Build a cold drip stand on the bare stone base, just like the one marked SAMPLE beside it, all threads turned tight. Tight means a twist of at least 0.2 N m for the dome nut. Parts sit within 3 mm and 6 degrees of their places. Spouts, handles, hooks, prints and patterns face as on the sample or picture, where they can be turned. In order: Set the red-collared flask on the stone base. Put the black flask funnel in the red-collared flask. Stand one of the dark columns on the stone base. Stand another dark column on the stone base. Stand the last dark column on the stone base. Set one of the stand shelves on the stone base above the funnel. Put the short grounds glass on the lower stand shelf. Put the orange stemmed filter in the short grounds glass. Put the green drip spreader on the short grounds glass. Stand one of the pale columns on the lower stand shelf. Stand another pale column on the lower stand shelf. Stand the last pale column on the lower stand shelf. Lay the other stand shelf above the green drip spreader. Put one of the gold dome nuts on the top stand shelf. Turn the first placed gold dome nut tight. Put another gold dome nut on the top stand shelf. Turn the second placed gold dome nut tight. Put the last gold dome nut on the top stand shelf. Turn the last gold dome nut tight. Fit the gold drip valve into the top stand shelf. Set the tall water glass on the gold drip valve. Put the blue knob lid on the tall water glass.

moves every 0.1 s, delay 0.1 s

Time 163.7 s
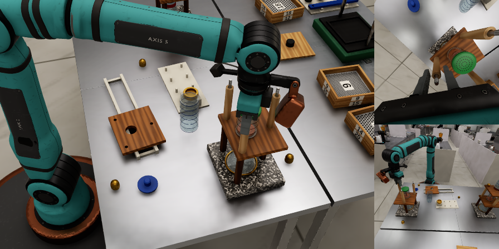C548 R533684413500600500525500597034

R493463505500500500540
R483476512500499500540
R470490521500498500531
R457502529500496501500
R449510535500493501500
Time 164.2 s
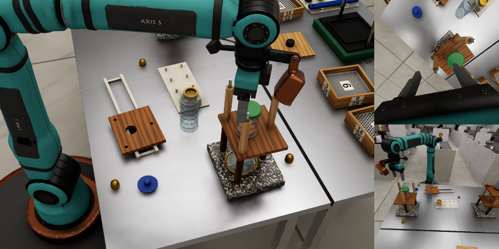C548 R529671416500600500524500597079

R445516538500491502500
R443520539501489502500
R443522539501489503500
R444523539501488503500
R444523539500489503500
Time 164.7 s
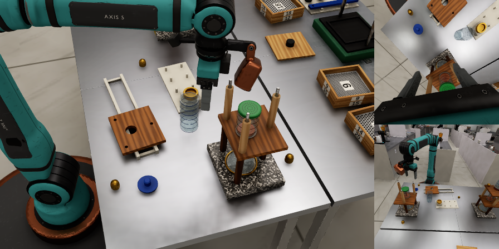C548 R508677431497600500512500599079

R444523538500489503500
R444523538500489502500
R444524538501488502500
R445525538501488503500
R446527537501488503500
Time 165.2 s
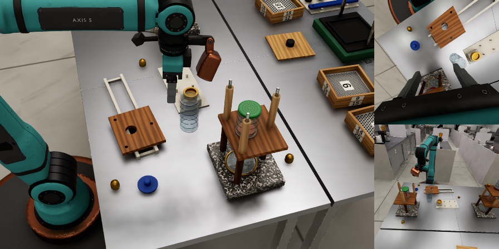C548 R485687447494600499496501600079

R447530536500489503500
R449534535500489503500
R451538533500489503500
R456544530500488503500
R460550527500488503500
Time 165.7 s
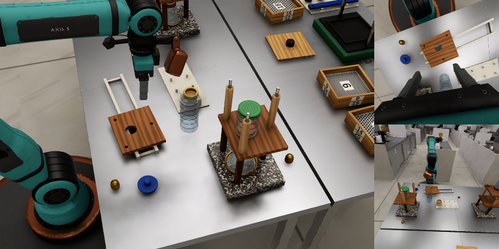C548 R464700462490599497479501598079

R467556523501489502500
R473559519501490502500
R480558513500492502500
R487553508
R493543504500497501500
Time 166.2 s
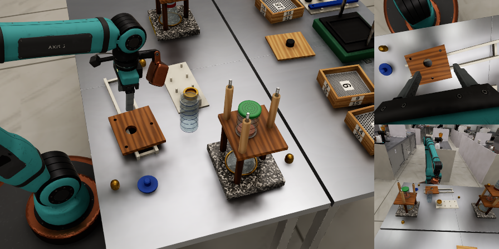C548 R451723471488599495464501593079

R496531502
R498519501
R499510500
hold
hold
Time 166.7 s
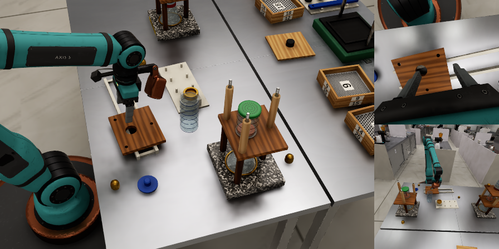C548 R449736473487599494462501592079

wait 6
R501499499
hold
hold
hold
hold
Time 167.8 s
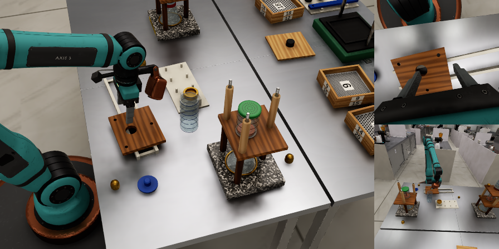C548 R449736472487599494462500592079

R500506500
R500513500
R500522500
R500525500501500500500
R500523499
R500517499
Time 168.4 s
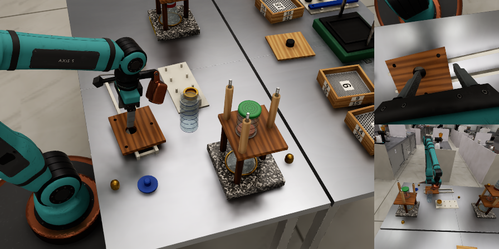C548 R449742472487599494462500592079

hold
R499504500
hold
hold
hold
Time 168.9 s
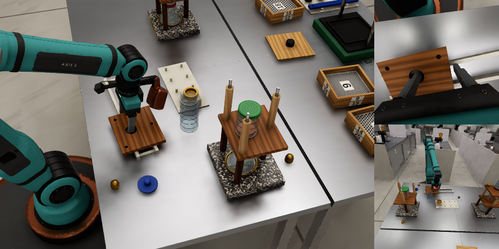C548 R450747472487599495462500592079

R500499500500500500471
hold
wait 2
R499498499
R499492499
R499483499
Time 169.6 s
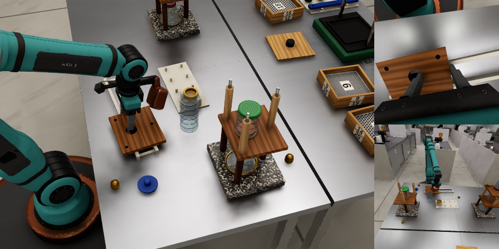C548 R450747472487599495462500592061

R500468500
R500454500
R500441500
R499433499500501499500
R501430498
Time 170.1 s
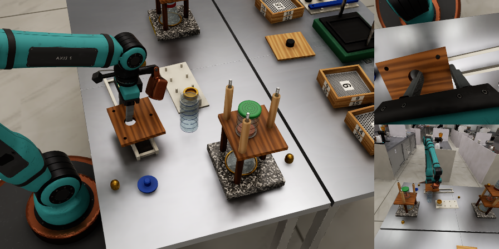C548 R450734472487599495462499592061

R504429497499502500500
R510431496
R516432494499502501500
R523435492500502500500
R529437489500502500500
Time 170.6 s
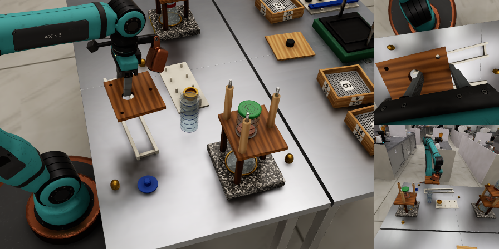C548 R452706471487599495464500593061

R536442486500502500500
R542447484499502500500
R548454482499502500500
R553460480499502500500
R557466479
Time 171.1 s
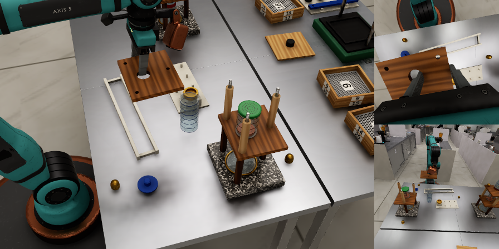C548 R467682466487599496467499594061

R560471478499502500500
R561475477
R562478476499502499500
R562479476500502499500
R563480476500502499500
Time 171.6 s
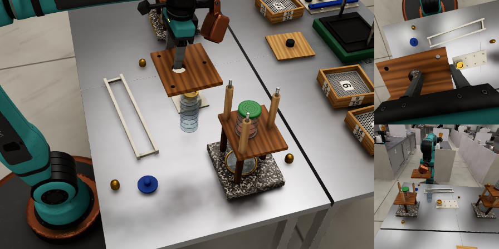C548 R492670457486599496469500595061

R563482476499502500500
R563485476499502500500
R563490477
R560496477
R551506481500501499500
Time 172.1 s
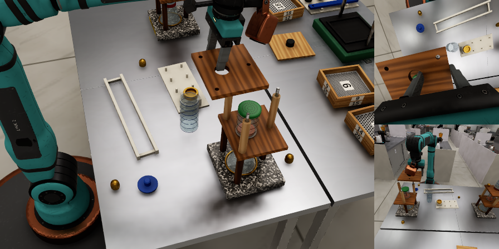C548 R518664447486599496472500596061

R540515485
R524518491
R512517495
hold
R500504500
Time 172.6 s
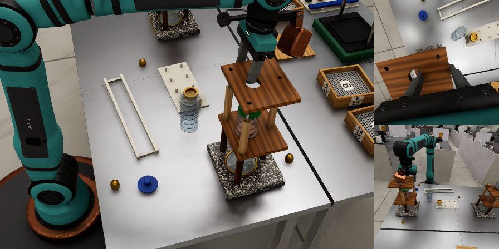C548 R534669441486599497473499596061

R499500500
hold
R498499500499500500500
hold
hold
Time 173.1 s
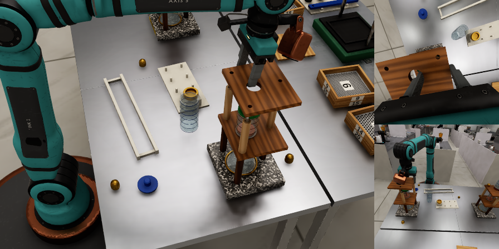C548 R534671441487599497473500596061

hold
hold
hold
R498497501
hold
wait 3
